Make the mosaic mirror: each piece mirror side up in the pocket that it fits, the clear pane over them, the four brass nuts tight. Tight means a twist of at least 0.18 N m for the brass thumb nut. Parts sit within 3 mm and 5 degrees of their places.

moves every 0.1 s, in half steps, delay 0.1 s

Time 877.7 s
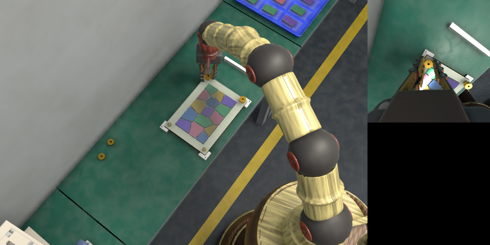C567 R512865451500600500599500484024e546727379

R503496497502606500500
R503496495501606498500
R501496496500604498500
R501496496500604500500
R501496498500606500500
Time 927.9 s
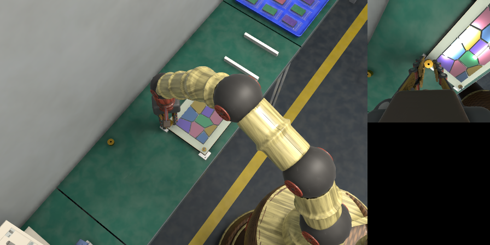C567 R475866404500600500600500500023e526718354

R503498497502606500500
R503498497500606500500
R503496497500606500500
R501498498500604498500
R501498498500604498500
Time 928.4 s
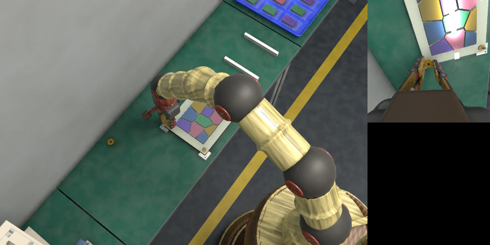C567 R475866403499600500556500417023e526718354

R501496498500606498500
R501496498502606500500
R501496498502606500500
R501496498500598500500
R501496498500562500500
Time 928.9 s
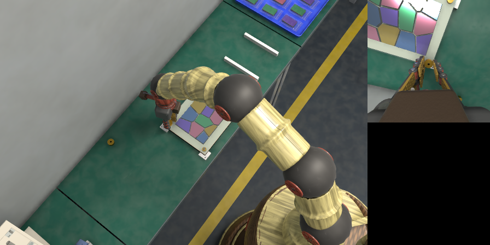C567 R475866403500600500462500408023e526718354

hold
hold
hold
R501496498500496500510
R501496498500490500509
R501496498500478500500
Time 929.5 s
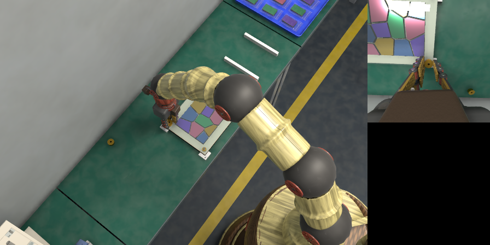C567 R475866403500600500446500416023e526718354

R501496498500464500500
R501496498500434500500
R501496498500406500500
R501498498500394500500
R501498498500392500500
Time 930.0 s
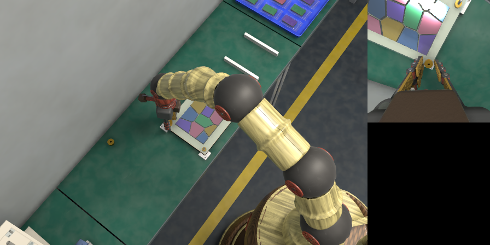C567 R475866403500600500493500400033e525718354

R501496498500392500500
R501496498500392500500
R504496499500392500500
R504496499498392500500
R502496500498392500500
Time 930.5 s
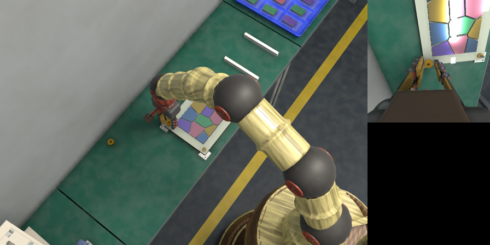C567 R475866403500600500575500433033e525718354

R500496500500392502500
R500496498500392502500
R501496498500392500500
R501496498500390500500
R500498498500390500500
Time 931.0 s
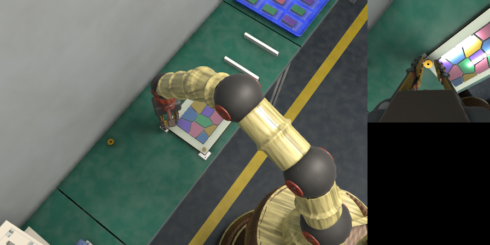C567 R475866404500600500593500538033e526718354

R500498498500392500500
R500496498500392500500
R501496498500392500500
R501496498500392500500
R501496498500392500500
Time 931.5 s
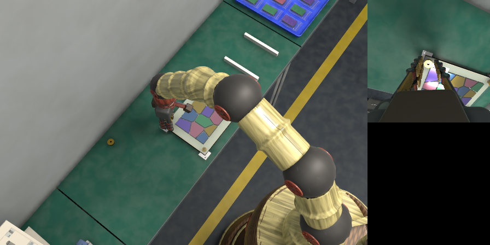C567 R475866404500600500517500599033e525718354

R500496498498392500500
R500496498499392502500
R500498498500392502500
R501496498500392502500
R501496496500392500500
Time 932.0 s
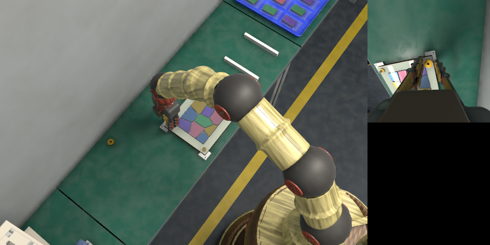C567 R475866404500600500425500566033e525718354

R501496496500392500500
R501498496500390500500
R501496498500390502500
R501496498500400502500
R501496498500438500500
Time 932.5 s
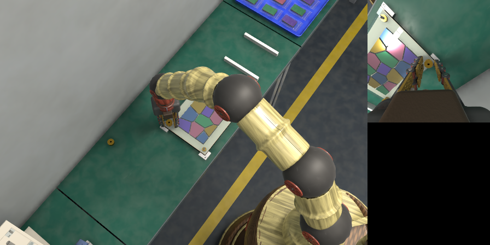C567 R475866403500600500404500471033e525718354

R501496498500476500500
hold
hold
R501496498500504500489
R501496498500506500500
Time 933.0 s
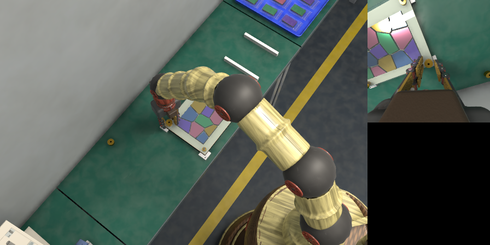C567 R475866404500600500416500445033e525718354

R501498498500510500500
R501498498500520500500
R501496498500540500500
R501496498502562500500
R501496498502582500496
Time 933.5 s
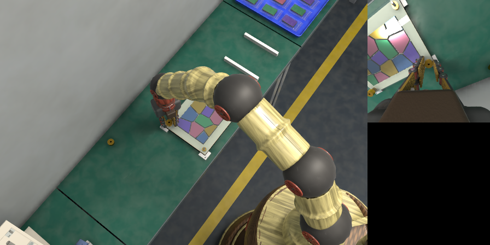C567 R475866403500600500408500461024e525718354

R500496500500598500500
R500496500500604500500
R502496500500606500500
R502496500500606498500
R502496500500604498500
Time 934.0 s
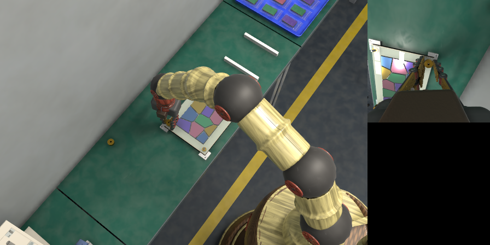C567 R475866404499600500412500547023e525718354

R502496500501604498500
R502496500502606500500
R502496500500606500500
R502494500500606500500
R502494500500606500500
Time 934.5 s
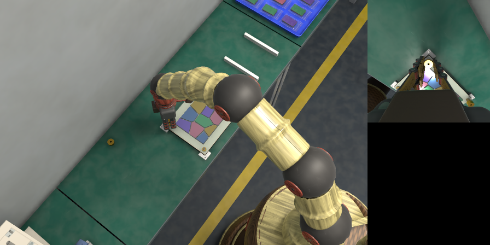C567 R475866404500600500490500600023e525718354

R502496500500606500500
R502496500502604500500
R504496499502604500500
R504496499500606500500
R504494499500606498500
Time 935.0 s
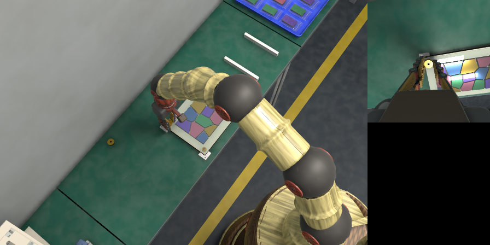C567 R475866404500600500577500564023e525718354

R504494499500606498500
R503494497502606500500
R503496497502604500500
R503496497500604500500
R503496497500606500500
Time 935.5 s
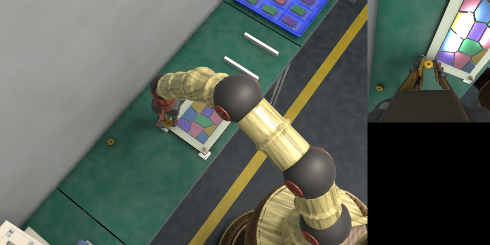C567 R475866403500600500596500471023e525718354

R503494497500606498500
R501494498500606498500
R501496498500606498500
R501496498502604500500
R501494498502604500500
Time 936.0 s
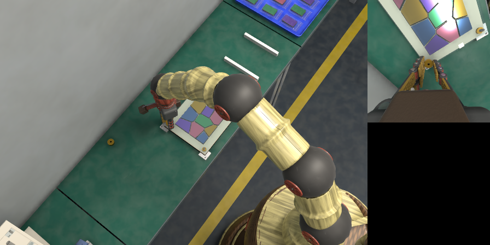C567 R475866403500600500528500404023e525718354

R501494498500606498500
R501494498500598498500
R501494498502562500500
hold
hold
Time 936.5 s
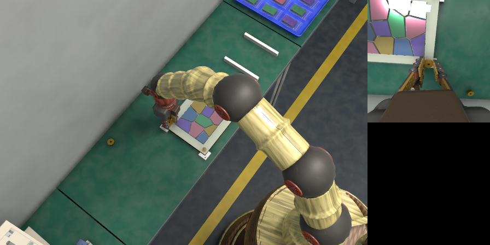C567 R475866403500600500446500416023e525718354

hold
R501494498500496500510
R501494498500490500500
R501494498500480500500
R501494498500464500500
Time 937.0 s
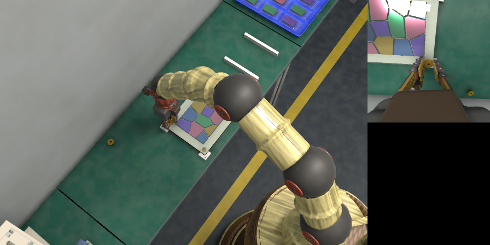C567 R475866403499600500450500414024e525718354

R501494498502436500500
R501498498500410500500
R501498498500398500500
R501498498500396500500
R503496497500396500500
